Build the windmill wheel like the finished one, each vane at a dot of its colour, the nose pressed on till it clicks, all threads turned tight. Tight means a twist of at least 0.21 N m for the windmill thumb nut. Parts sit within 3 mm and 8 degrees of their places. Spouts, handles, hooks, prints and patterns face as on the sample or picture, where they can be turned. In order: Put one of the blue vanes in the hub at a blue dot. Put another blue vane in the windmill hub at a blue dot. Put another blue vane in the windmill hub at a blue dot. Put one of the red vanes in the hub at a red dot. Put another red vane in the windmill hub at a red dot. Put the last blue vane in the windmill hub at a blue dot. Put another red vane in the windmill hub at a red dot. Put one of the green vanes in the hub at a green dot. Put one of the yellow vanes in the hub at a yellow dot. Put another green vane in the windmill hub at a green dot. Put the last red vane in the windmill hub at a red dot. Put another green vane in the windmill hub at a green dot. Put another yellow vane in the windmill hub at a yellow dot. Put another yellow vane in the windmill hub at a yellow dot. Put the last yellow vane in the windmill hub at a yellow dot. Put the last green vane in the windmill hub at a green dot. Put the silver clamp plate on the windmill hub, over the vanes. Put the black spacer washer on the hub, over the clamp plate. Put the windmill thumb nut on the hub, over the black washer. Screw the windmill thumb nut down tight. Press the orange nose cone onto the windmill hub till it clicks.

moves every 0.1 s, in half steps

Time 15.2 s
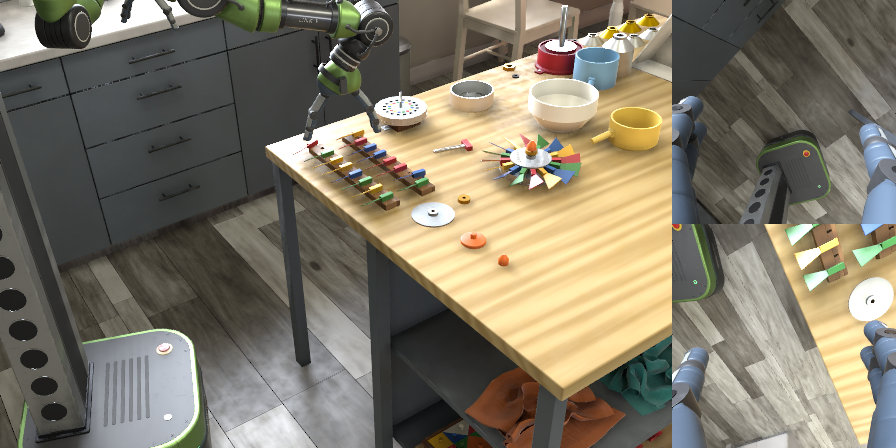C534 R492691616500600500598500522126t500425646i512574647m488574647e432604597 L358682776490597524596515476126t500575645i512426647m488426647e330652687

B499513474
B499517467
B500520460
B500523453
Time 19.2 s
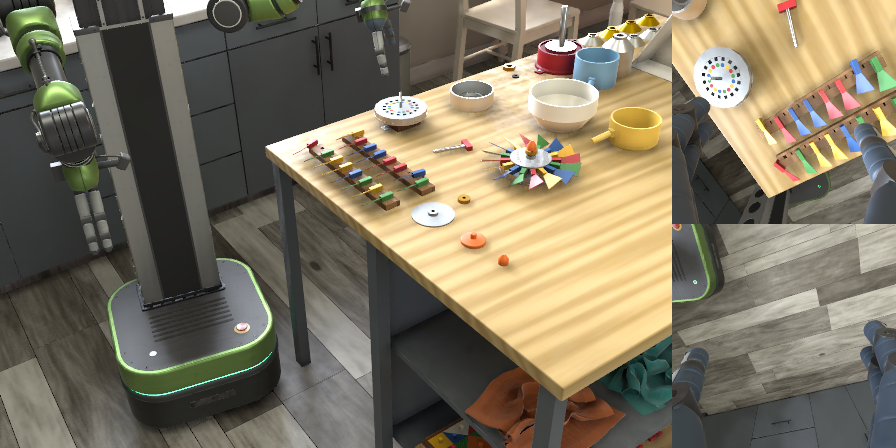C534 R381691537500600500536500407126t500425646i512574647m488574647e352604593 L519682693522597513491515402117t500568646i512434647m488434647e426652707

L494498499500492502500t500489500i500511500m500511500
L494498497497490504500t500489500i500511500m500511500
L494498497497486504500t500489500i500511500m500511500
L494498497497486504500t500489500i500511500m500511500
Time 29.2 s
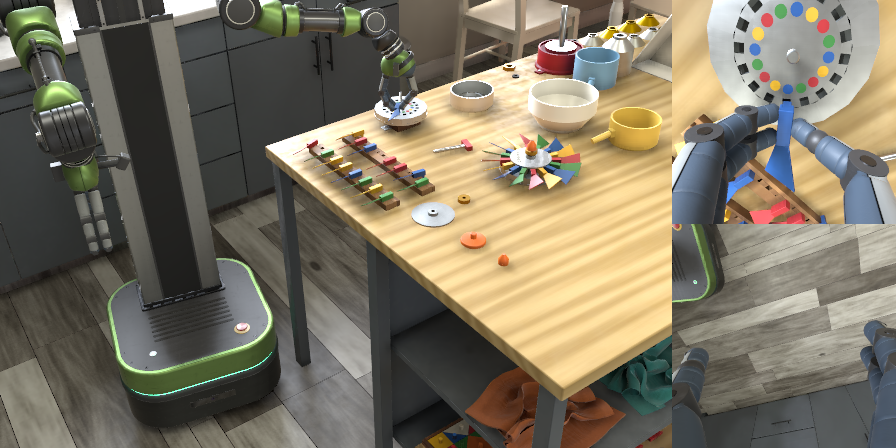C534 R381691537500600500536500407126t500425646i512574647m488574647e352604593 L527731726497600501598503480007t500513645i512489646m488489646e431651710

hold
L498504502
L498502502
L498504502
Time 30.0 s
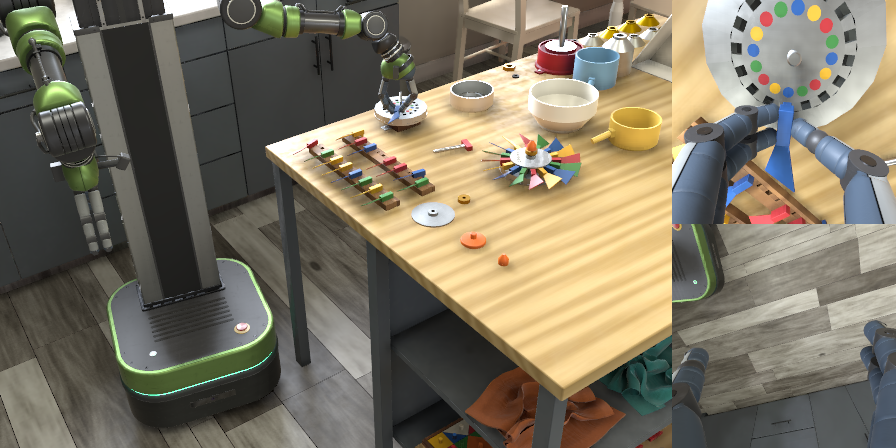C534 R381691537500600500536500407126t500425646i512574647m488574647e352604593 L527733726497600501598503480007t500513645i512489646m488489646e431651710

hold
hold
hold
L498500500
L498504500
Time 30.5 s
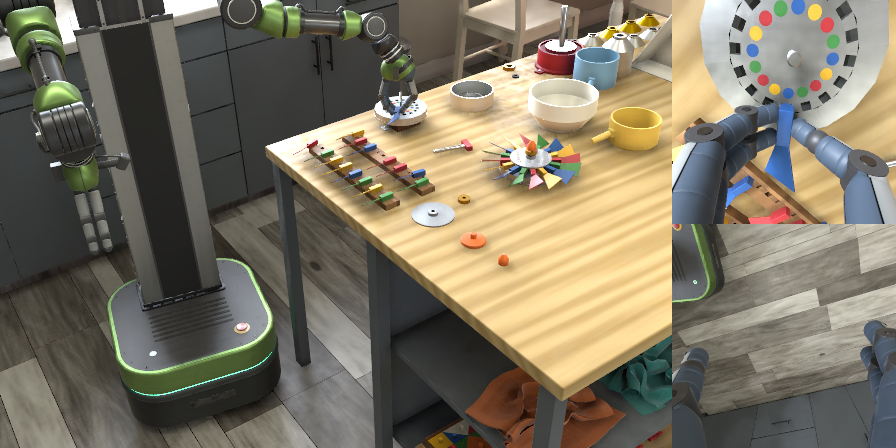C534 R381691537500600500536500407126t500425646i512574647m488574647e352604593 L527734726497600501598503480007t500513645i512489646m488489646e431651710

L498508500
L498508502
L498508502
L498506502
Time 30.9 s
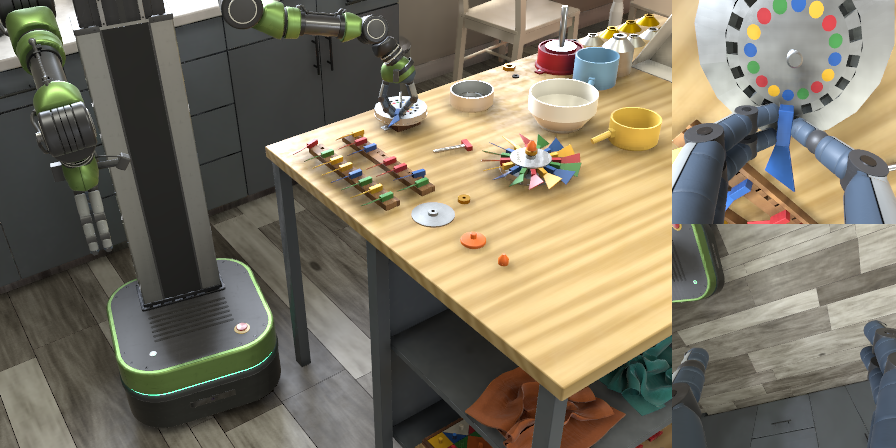C534 R381691537500600500536500407126t500425646i512574647m488574647e352604593 L527736726497600501598503480007t500513645i512489646m488489646e432651710

hold
hold
Lt500493498m500508497
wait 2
Lt500496499i500504499m500504499
L498498502t500500499i500500501m500500501
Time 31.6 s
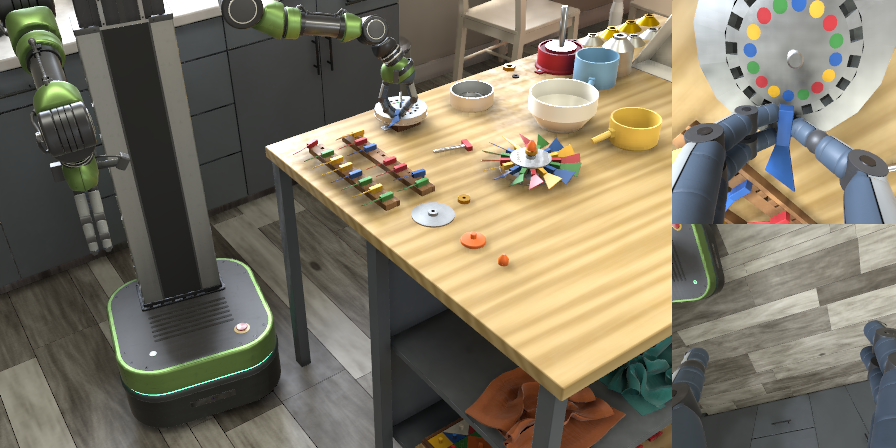C534 R381691537500600500536500407126t500425646i512574647m488574647e352604593 L527736726497600501598503480008t500513645i512488647m488488647e432651710

Lt500501500i500498500m500498500
L498496502t500503500i500497500m500497500
L498486502t500504500i500496499m500496499
L498474500
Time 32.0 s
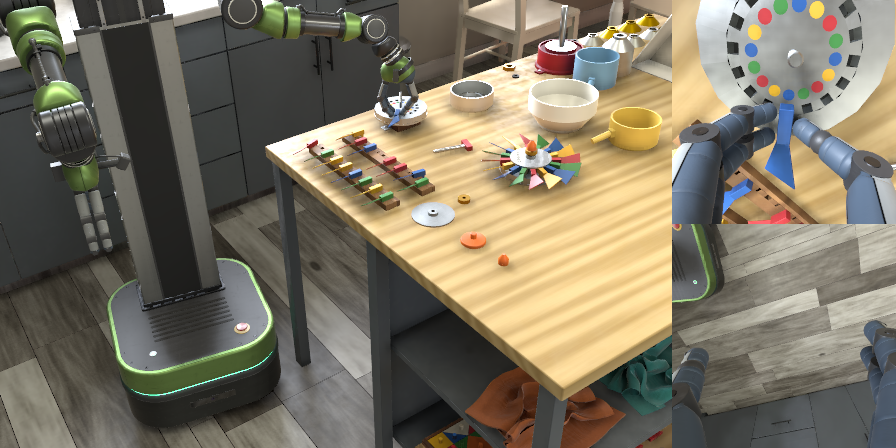C534 R381691537500600500536500407126t500425646i512574647m488574647e352604593 L527735726497600501598503480015t500517645i512485647m488485646e432651710

L497462495500502500500i500497500m500497500
L490460486500504500500
L480470464500514500500i500498500m500498500
L468484439500522500500
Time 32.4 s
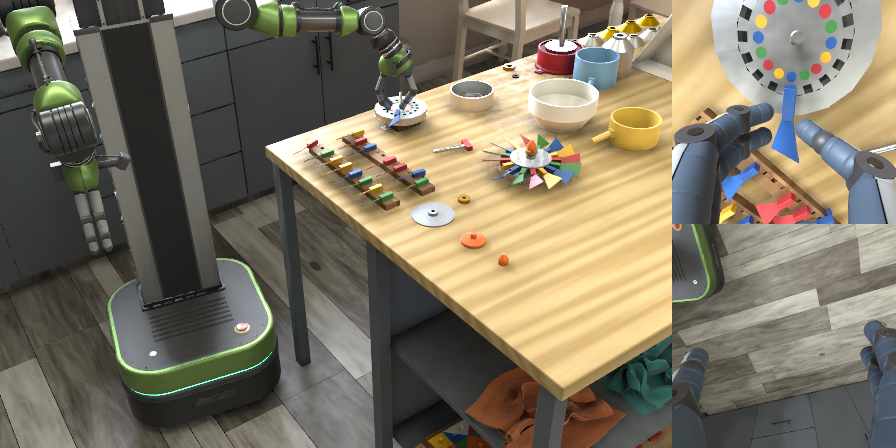C534 R381691537500600500536500407126t500425646i512574647m488574647e352604593 L525729722497600501597503475019t500518645i512483647m488483646e428651709

L457494411500532500500
L448498395500538502500
L441498384498542502500
L440498382498544500500
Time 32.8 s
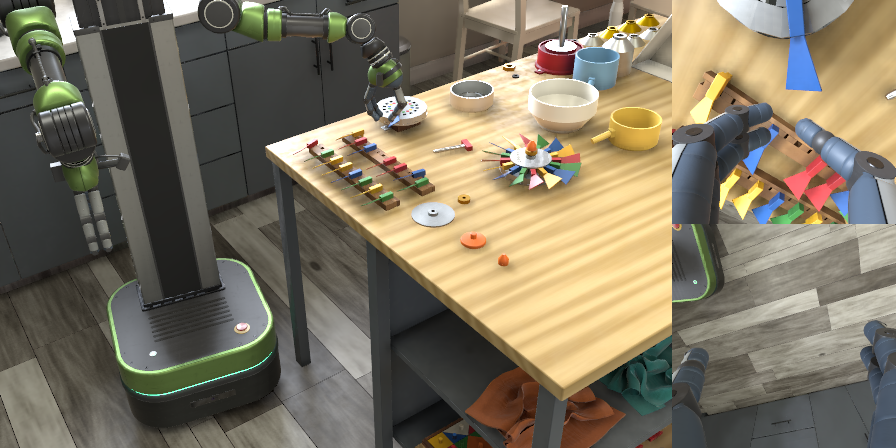C534 R381691537500600500536500407126t500425646i512574647m488574647e352604593 L516729704497600502589504454019t500519645i512482646m488482646e420652707

L440498382498544500500
L440500382498544500500
L440498382498542502500
L440500382498542502500
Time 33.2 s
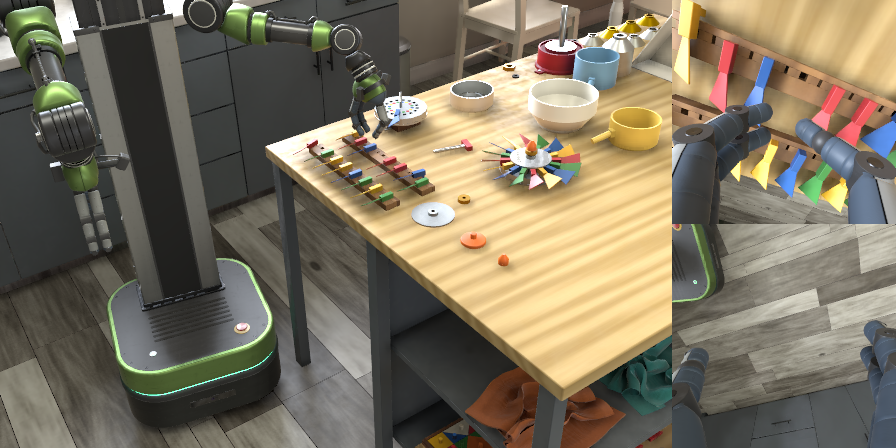C534 R381691537500600500536500407126t500425646i512574647m488574647e352604593 L506729683498600503574504432019t500519645i512482646m488482646e413651708

L445500387498540502500
L449506398498538500500
L461522420498530500500
L471542444498520500500
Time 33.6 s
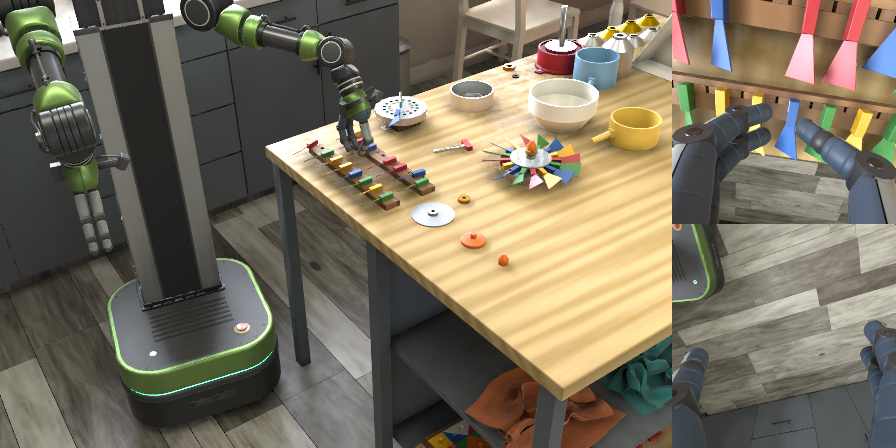C534 R381691537500600500536500407126t500425646i512574647m488574647e352604593 L498731666498600504557504418019t500519645i512482646m488482646e412651711

L485548471498510502500
L492542488
L498524498498502500500
hold
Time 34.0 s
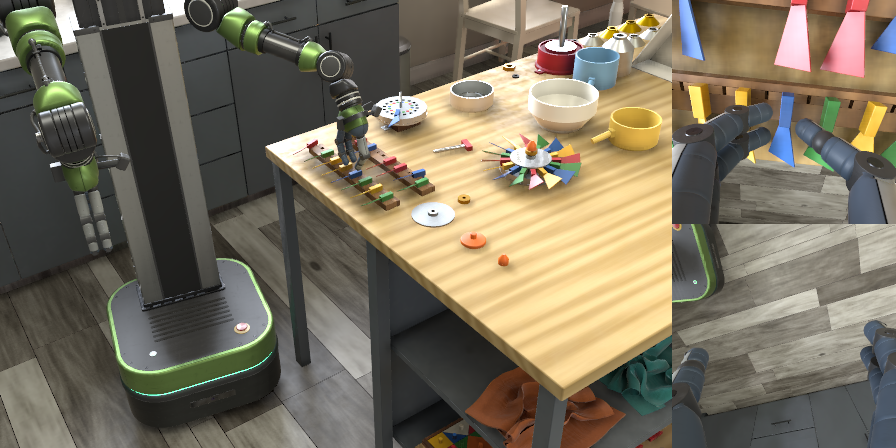C534 R381691537500600500536500407126t500425646i512574647m488574647e352604593 L497738663498600503555504416019t500519645i512482646m488482646e414652710

hold
hold
L497508504
L499516504
L501524504500498500500
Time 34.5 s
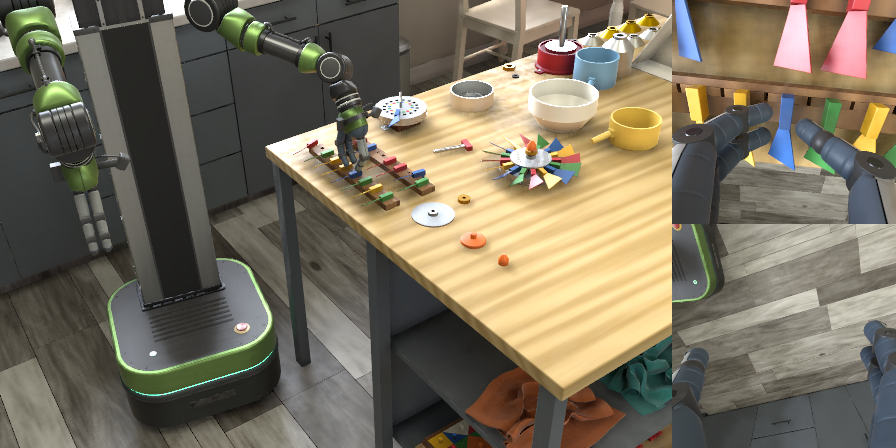C534 R381691537500600500536500407126t500425646i512574647m488574647e352604593 L497739663498600503555504416019t500519645i512482646m488482646e415652710

L502526502
L500524502
L498518502
L498512502
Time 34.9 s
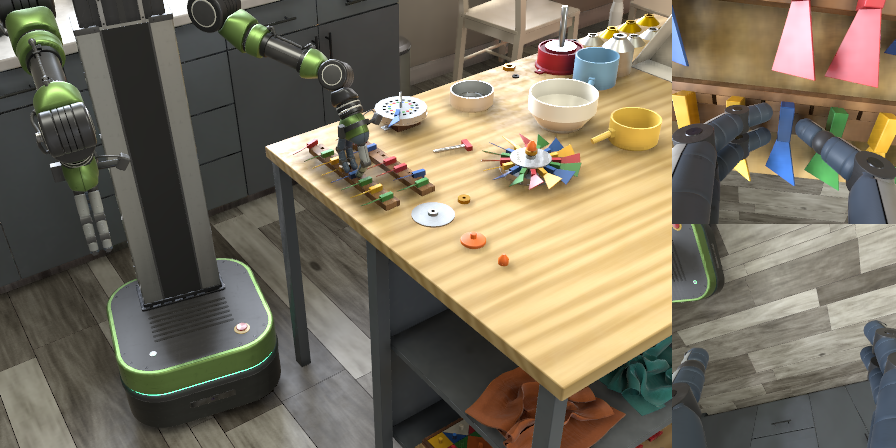C534 R381691537500600500536500407126t500425646i512574647m488574647e352604593 L497743663498600503555504417019t500519645i512482646m488482646e416652709

L498508502
hold
L500502502
Lt500501501
hold
Lt500502501
Lt500498501i500504500m500504500
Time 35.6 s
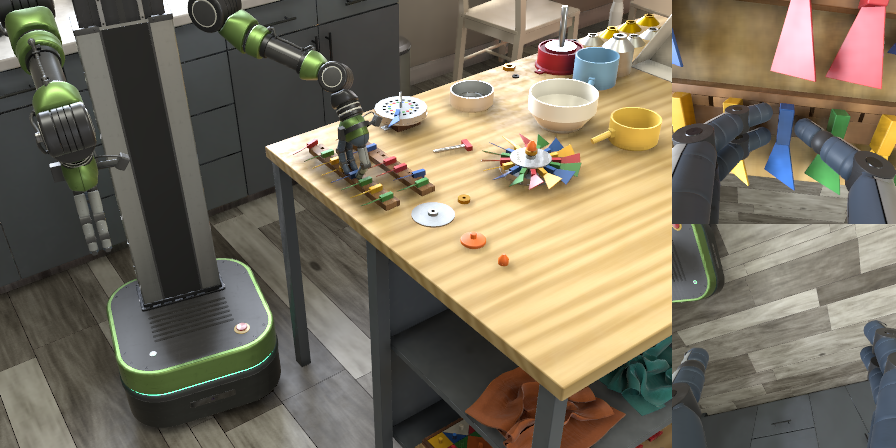C534 R381691537500600500536500407126t500425646i512574647m488574647e352604593 L497744663498600503555503417019t500518645i512482646m488482646e417652709

Lt500496500i500505500
Lt500496500m500504500
Lt500495500i500505500m500505500
Lt500496500i500505500
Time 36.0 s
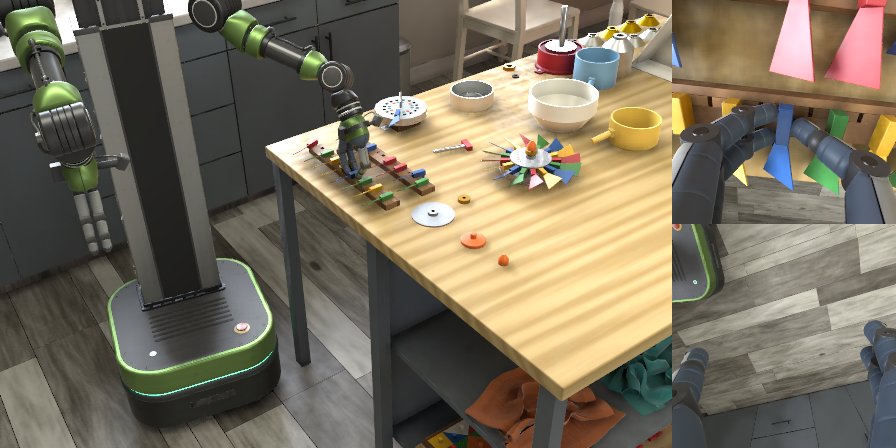C534 R381691537500600500536500407126t500425646i512574647m488574647e352604593 L497744663498600503555503417011t500514645i512487647m488486646e417652709

Lt500501500i500505500m500505500
Lt500498499i500502499m500502499
Lt500493497i500504498m500504498
Lt500489496i500505497m500505497
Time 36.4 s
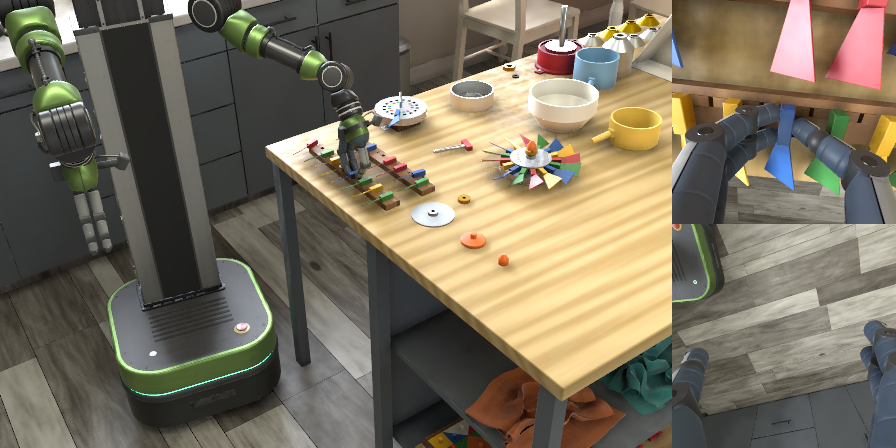C534 R381691537500600500536500407126t500425646i512574647m488574647e352604593 L497744663498600503555503417009t500514645i512489647m488488646e417652709

Li500506497
Lm500506498
L497496504
L497486504t500492497
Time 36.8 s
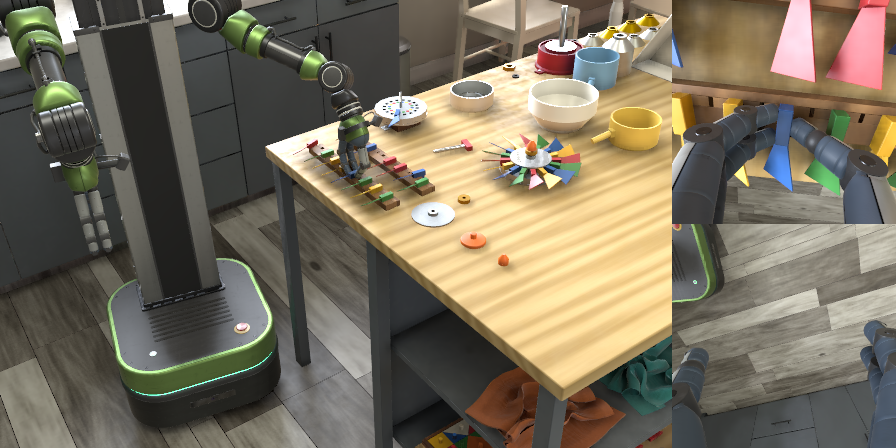C534 R381691537500600500536500407126t500425646i512574647m488574647e352604593 L497744664498600503555503417007t500513645i512488646m488488646e417652709

L498468502
L499448504
L500428512500504500500
L503416527500508500500
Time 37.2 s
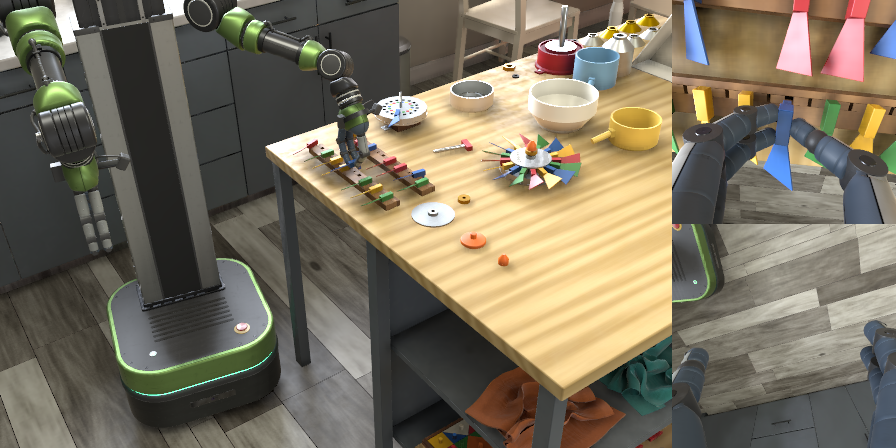C534 R381691537500600500536500407126t500425646i512574647m488574647e352604593 L497735665498600503554503416007t500513645i512488646m488488646e414652710

L511418553500514500500
L516432580500522502500
L524454606500530500500
L529474621500534500500
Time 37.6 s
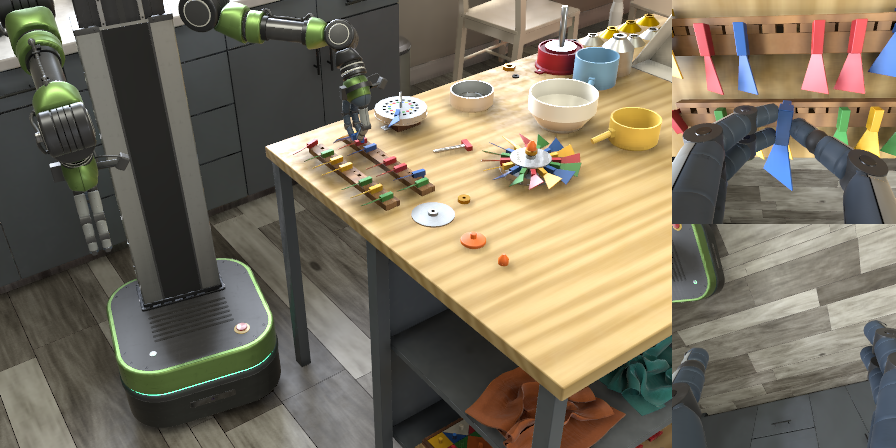C534 R381691537500600500536500407126t500425646i512574647m488574647e352604593 L501724679499600503542503409007t500513645i512488646m488488646e410651709

L530490629500536500500
L531496632500538500500
L529500633500538500500
L531500634502538500500
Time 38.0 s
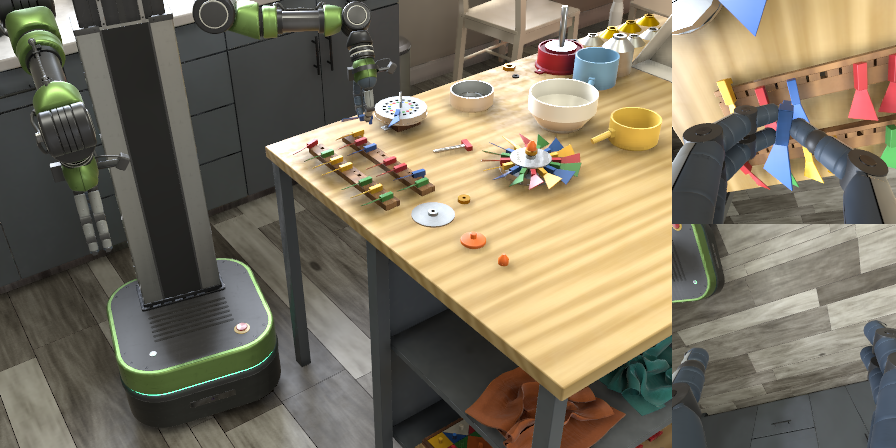C534 R381691537500600500536500407126t500425646i512574647m488574647e352604593 L506723701500600502521502402007t500513645i512488646m488488646e417652707

L529500633502538500500
L529500633502538500500
L529498633502538502500
L530498629502538502500
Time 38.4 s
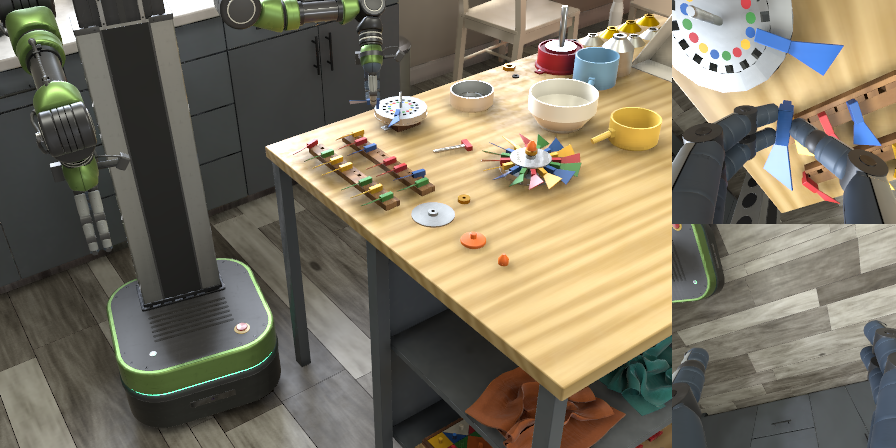C534 R381691537500600500536500407126t500425646i512574647m488574647e352604593 L511723724500600503498503400007t500513645i512488646m488488646e430651711

L527498621502534500500
L524502606502530500500i500507497m500508497
L517516576502522500500
L510532548502514500500
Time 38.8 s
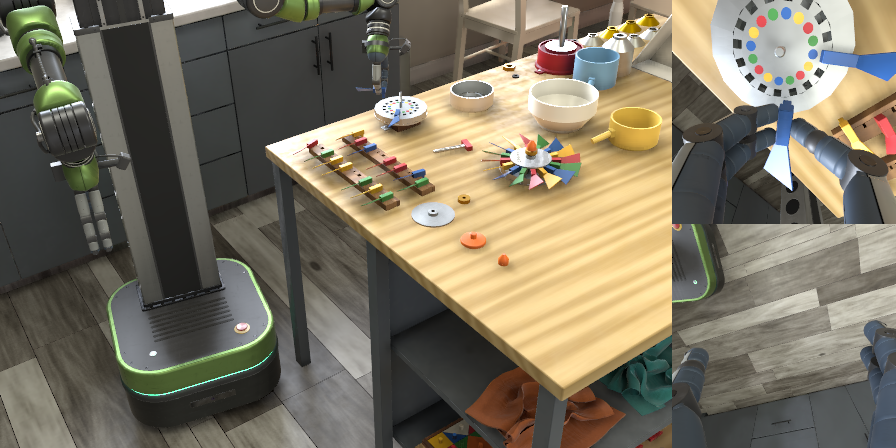C534 R381691537500600500536500407126t500425646i512574647m488574647e352604593 L516725741501600503481503402007t500513645i512488646m488488646e443648719

L502540523
L499536508500502500500
L498522502
hold
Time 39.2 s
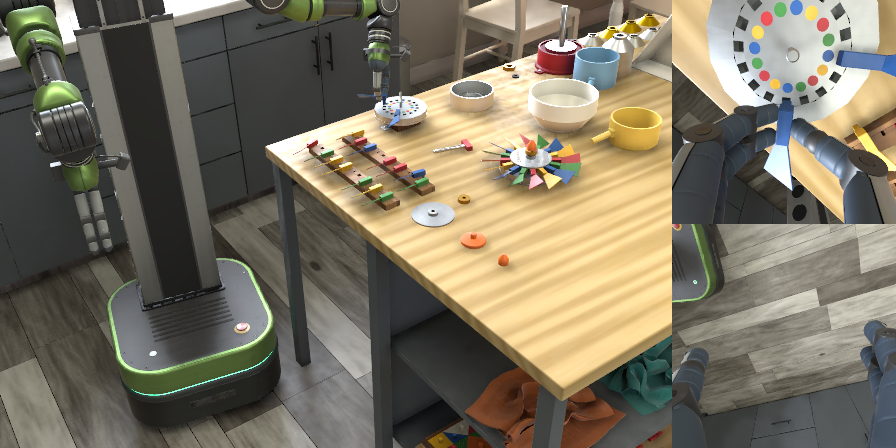C534 R381691537500600500536500407126t500425646i512574647m488574647e352604593 L516731743500600503480503402007t500513645i512488646m488488646e447647721

hold
hold
L498500502500498500500
L497502504
L497504504
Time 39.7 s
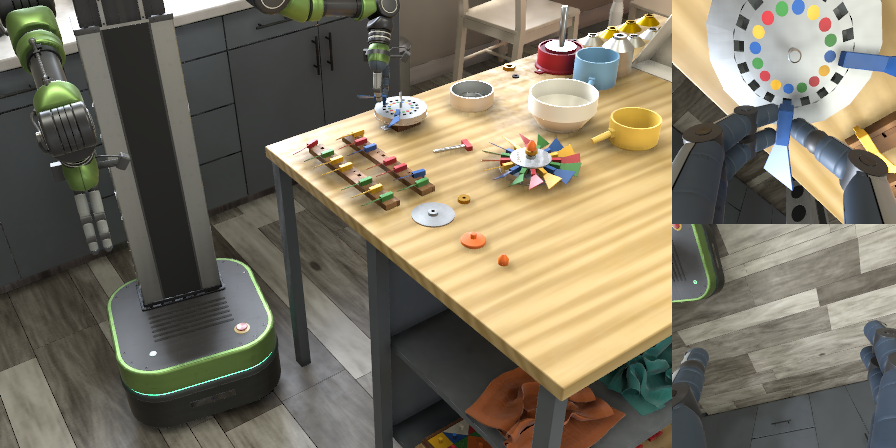C534 R381691537500600500536500407126t500425646i512574647m488574647e352604593 L516731743500600503480503402007t500513645i512488646m488488646e447647721

L498504502
L498506502
L498508502
L498510502
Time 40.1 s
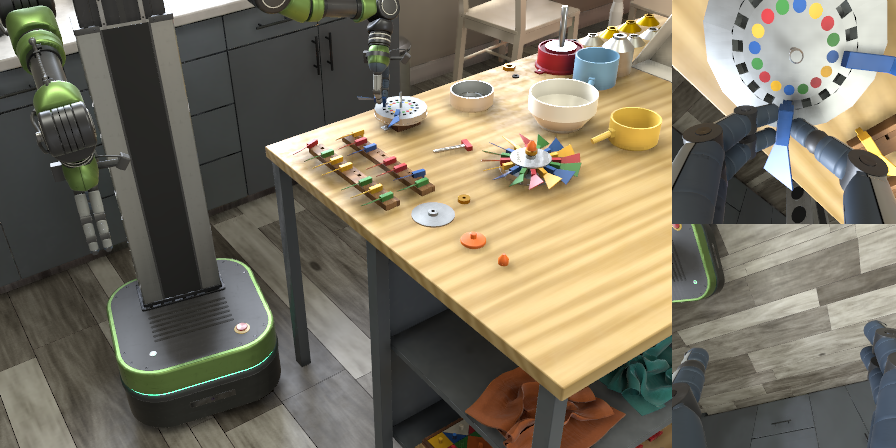C534 R381691537500600500536500407126t500425646i512574647m488574647e352604593 L516733743500600503480503402007t500513645i512488646m488488646e447647722

L498512500
L498512500
L498510500
L498508502
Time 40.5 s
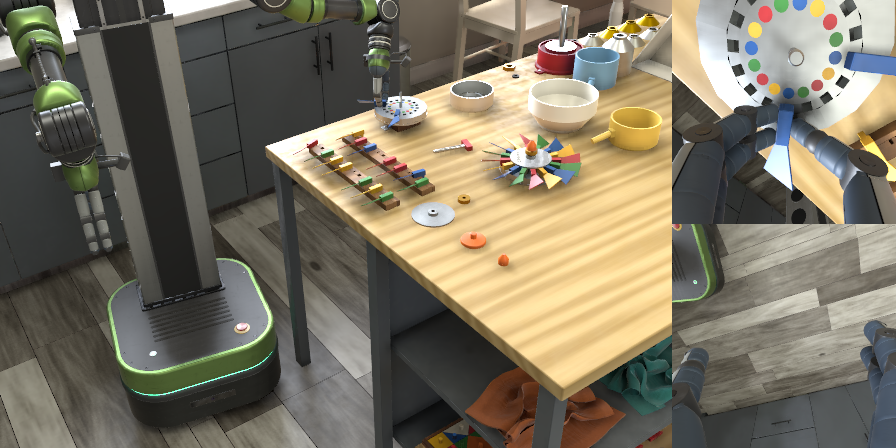C534 R381691537500600500536500407126t500425646i512574647m488574647e352604593 L516735743500600503480503402007t500513645i512488646m488488646e448646722

L498506502
L500504502
hold
hold
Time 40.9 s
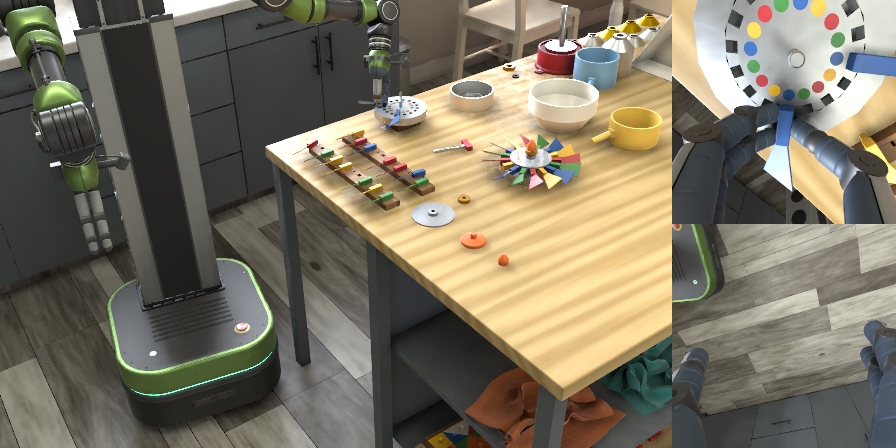C534 R381691537500600500536500407126t500425646i512574647m488574647e352604593 L516736743500600503480503402007t500513645i512488646m488488646e449646722

hold
L498500502t500496499i500503499m500504499
L498498502t500501500i500501500m500501500
Lt500502500i500498500m500498500
L498496502t500502500i500497500m500497500
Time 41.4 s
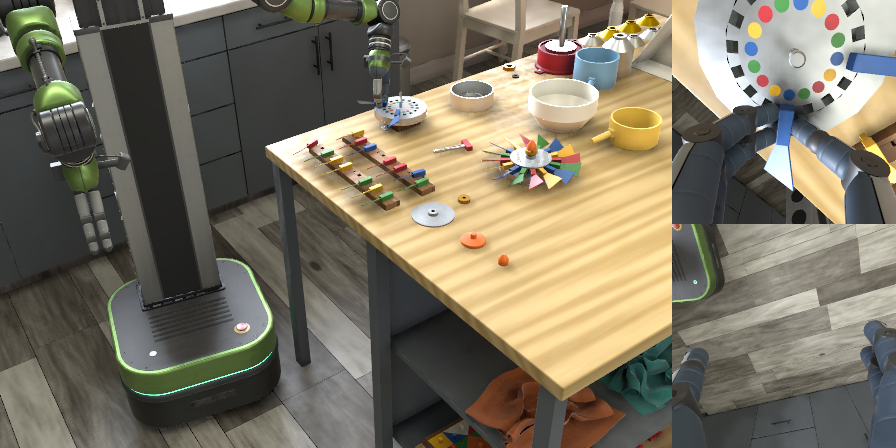C534 R381691537500600500536500407126t500425646i512574647m488574647e352604593 L516736743500600503480503402011t500515645i512487646m488487647e449646722

L498486500t500503500i500496500m500496500
L496474499
L495462493500496500500i500497500m500497500
L493458482500490500500t500502500
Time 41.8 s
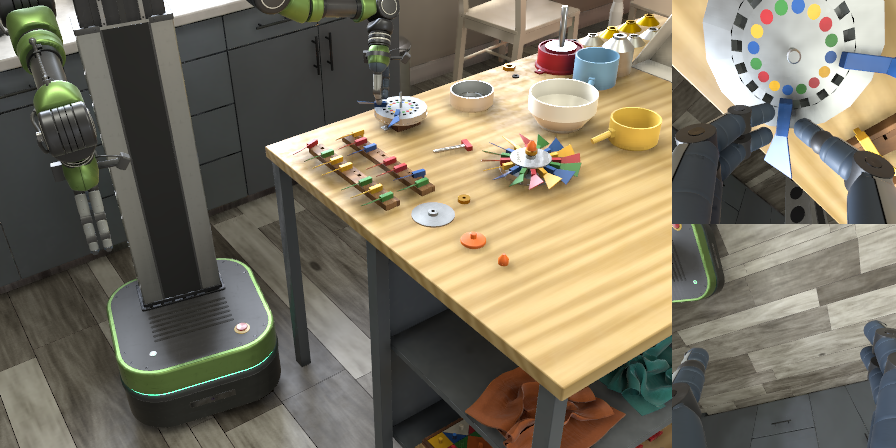C534 R381691537500600500536500407126t500425646i512574647m488574647e352604593 L516731742500600503482503402017t500517645i512483646m488483647e447647721

L489470457500480500500
L484484432500468500500i500499500
L479496403500454500500
L476498384500444500500
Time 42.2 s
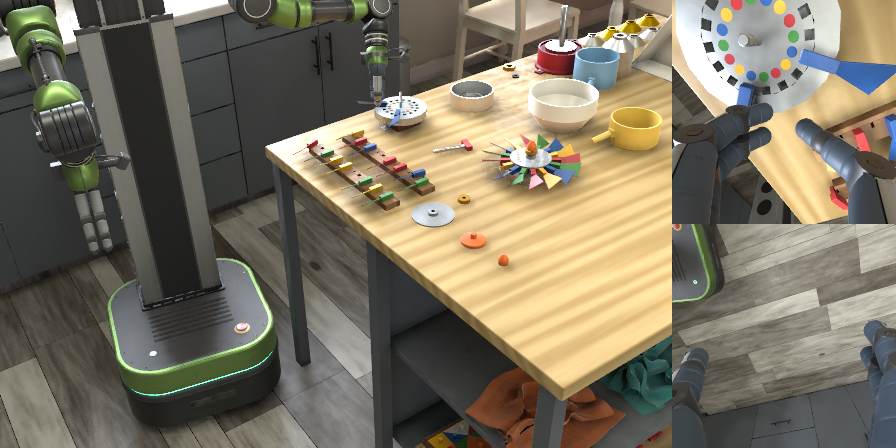C534 R381691537500600500536500407126t500425646i512574647m488574647e352604593 L514729730499600504502504400019t500519645i512482646m488482647e438650715

L474498373500440500500
L472498371500438498500
L471500375498440498500
L474504386498444498500
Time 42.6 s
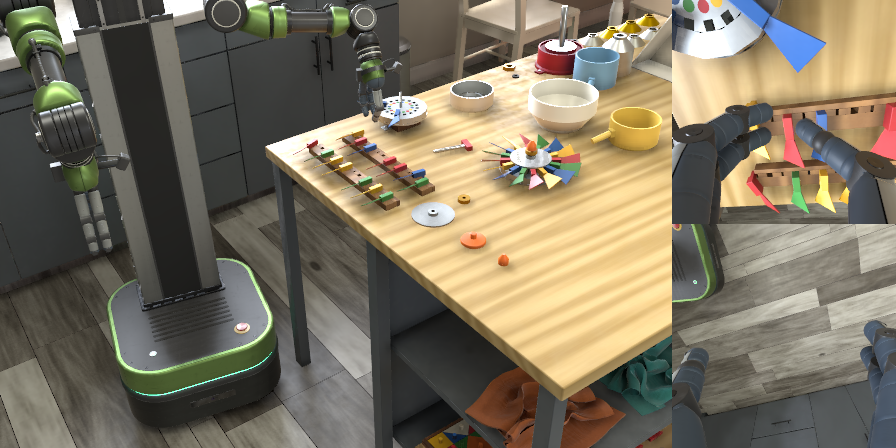C534 R381691537500600500536500407126t500425646i512574647m488574647e352604593 L509729707498600504538504408019t500519645i512482646m488482647e423652708

L479522411498458498500
L487542439498470498500
L491550468498484500500
L497542485498492500500
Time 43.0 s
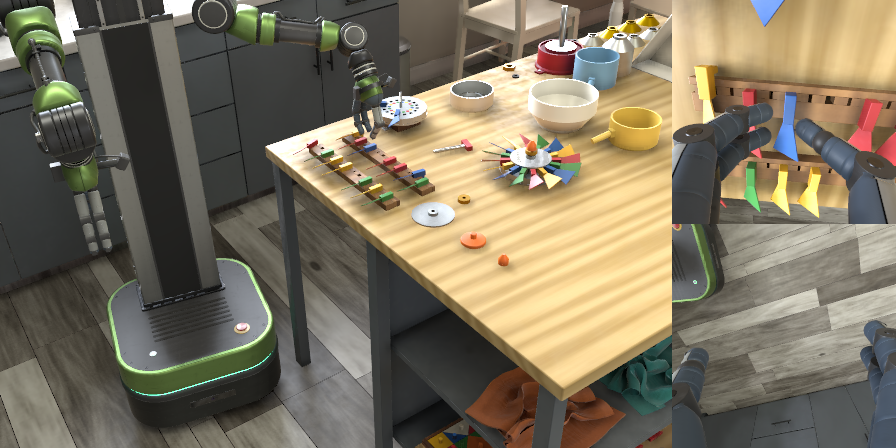C534 R381691537500600500536500407126t500425646i512574647m488574647e352604593 L507735697498600503553504416019t500519645i512482646m488482647e417652707

L500524498
hold
L498502502
hold
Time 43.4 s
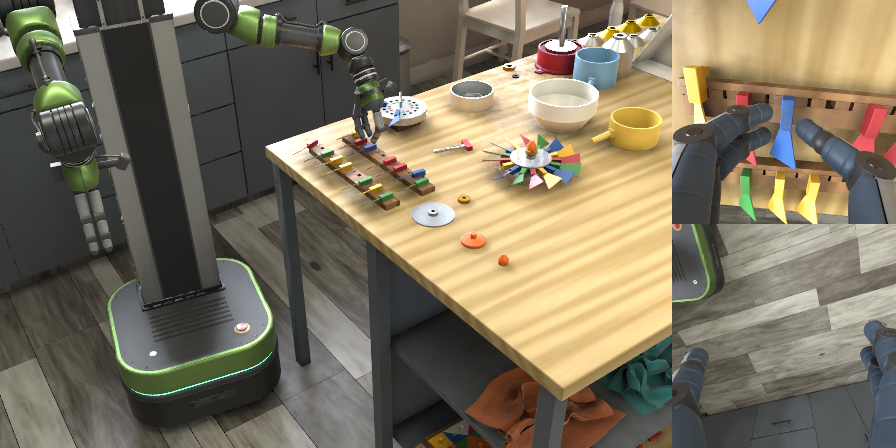C534 R381691537500600500536500407126t500425646i512574647m488574647e352604593 L507738697498600503554503416019t500519645i512482646m488482647e418652707

hold
hold
L500508500
L500516500500498500500
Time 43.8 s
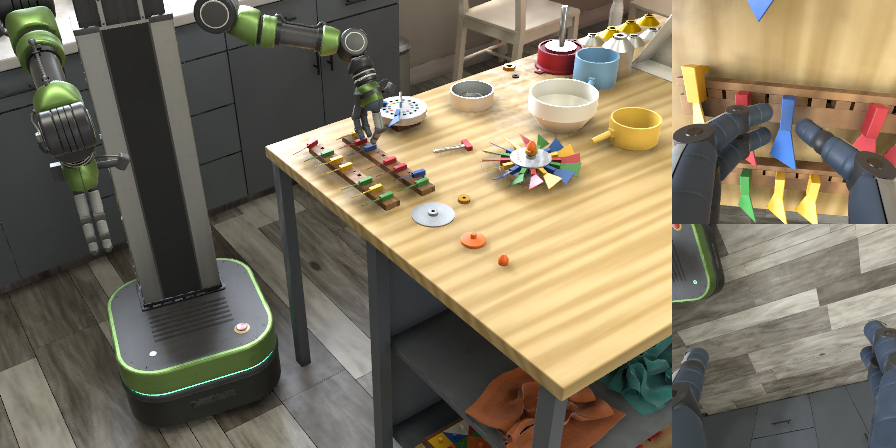C534 R381691537500600500536500407126t500425646i512574647m488574647e352604593 L507739696498600503554503416019t500519645i512482646m488482647e418652707

L498524500
L498526500
L498522500
L498518500
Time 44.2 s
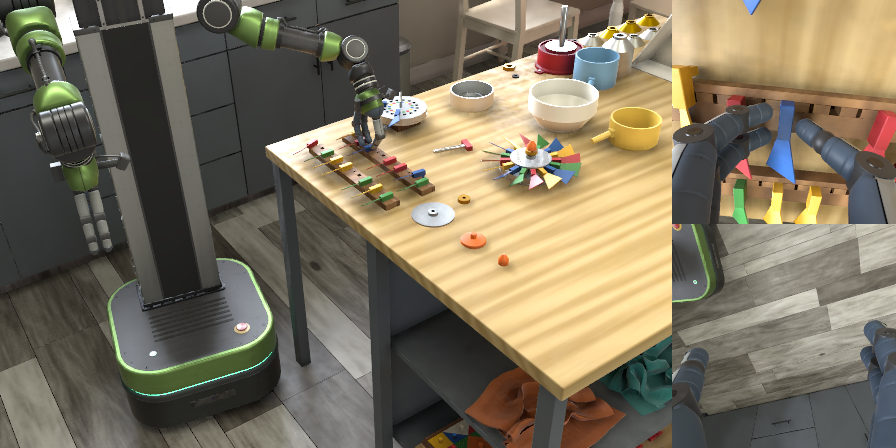C534 R381691537500600500536500407126t500425646i512574647m488574647e352604593 L507743696498600503555504416019t500519645i512482646m488482647e420652707

L500512502
L500510502
hold
Lt500501501
hold
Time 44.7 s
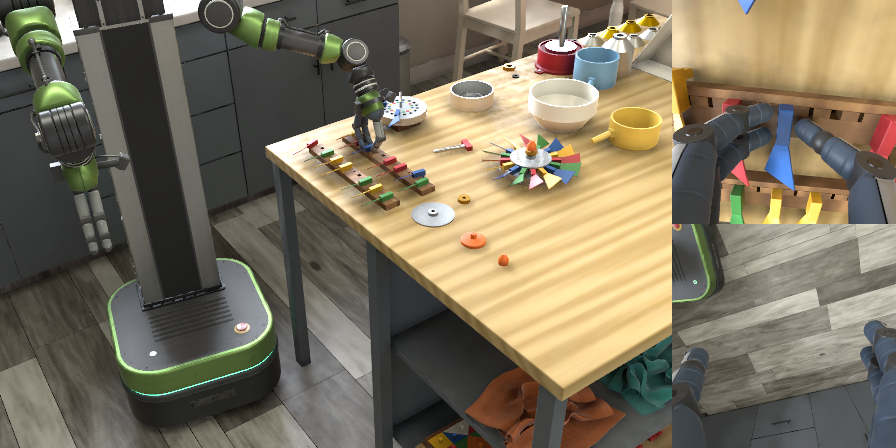C534 R381691537500600500536500407126t500425646i512574647m488574647e352604593 L507744696498600503555503416019t500518645i512482646m488482647e421652707

hold
Lt500496501i500505500m500505500
hold
Lt500495500i500505500m500505500
Lt500494500i500505500m500505500
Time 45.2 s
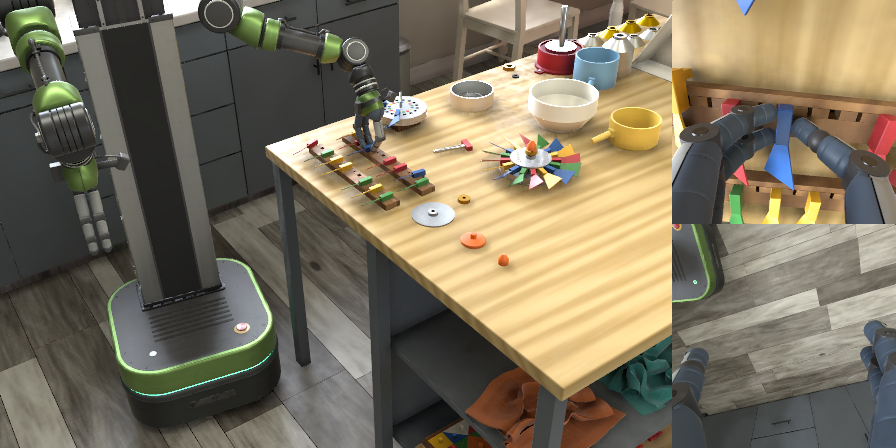C534 R381691537500600500536500407126t500425646i512574647m488574647e352604593 L508744696498600502555503416011t500515646i512487647m488487647e421652707

Lt500494500i500505500m500505500
Lt500498499i500501499m500501499
Lt500495497i500504498m500504498
Lt500491496i500506497m500507497
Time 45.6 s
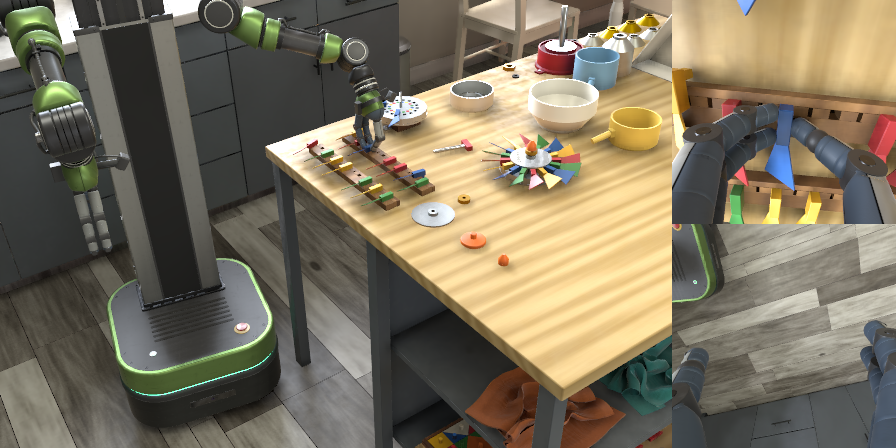C534 R381691537500600500536500407126t500425646i512574647m488574647e352604593 L508744696498600502555503416008t500513645i512488646m488488647e421652707

L496500501t500490496i500507497
L496496501m500507497
L496482501
L498462502
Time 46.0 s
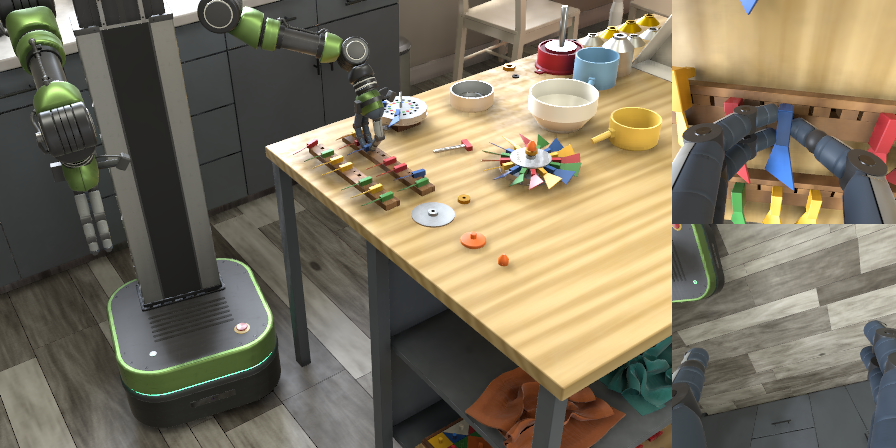C534 R381691537500600500536500407126t500425646i512574647m488574647e352604593 L507743696498600503555503416007t500513645i512488646m488488646e420652707

L501438504500502498500
L506418509501506496500
L521404520503518494500
L540400536504534491500
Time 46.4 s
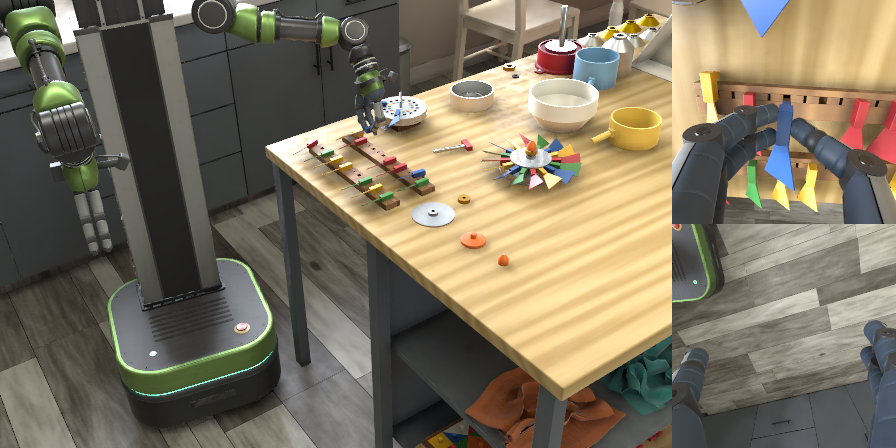C534 R381691537500600500536500407126t500425646i512574647m488574647e352604593 L510729698501600504549503413007t500513645i512488646m488488646e417652707

L564410554506552489500
L579428569508566487500
L586450576512574488500
L586472578514578490500
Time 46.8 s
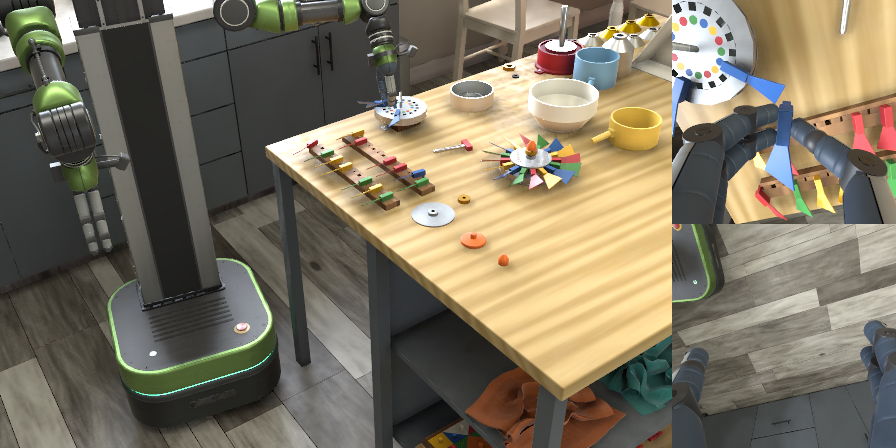C534 R381691537500600500536500407126t500425646i512574647m488574647e352604593 L523717709511599507512506401007t500513645i512488646m488488646e428651709

L578486577516578493500
L570494577516578493500
L560496574515578495500
L550498572515580497500
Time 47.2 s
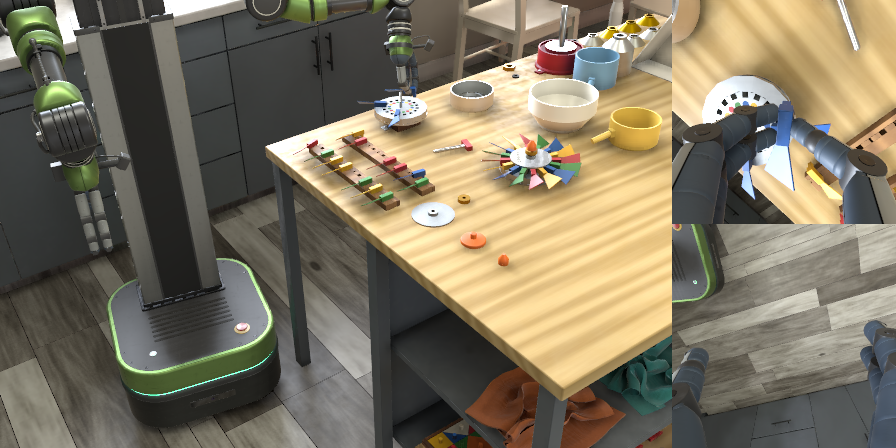C534 R381691537500600500536500407126t500425646i512574647m488574647e352604593 L536716723519598509466515407007t500513645i512488646m488488646e446648713

L538496570516580499500
L527498568516578501500
L515498566516578503500
L505498566513578504500
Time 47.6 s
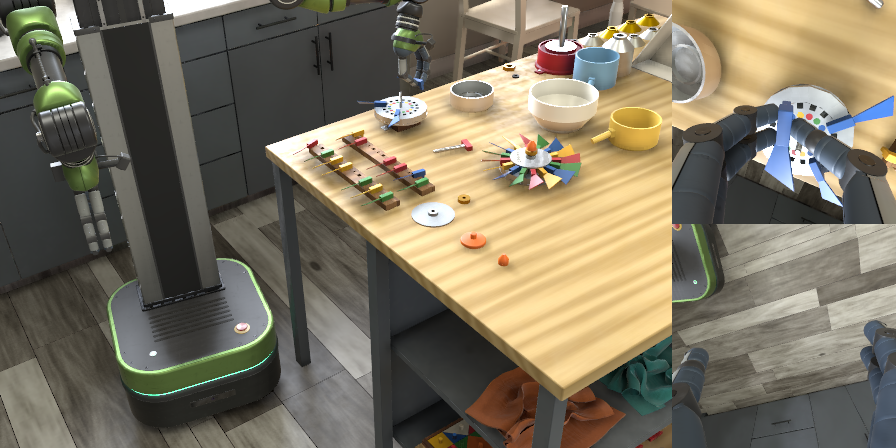C534 R381691537500600500536500407126t500425646i512574647m488574647e352604593 L541717735522597509428522435007t500513645i512488646m488488646e458643718

L495496564513580506500
L485496560511580508500
L477496559510580512500
L469498558508578514500
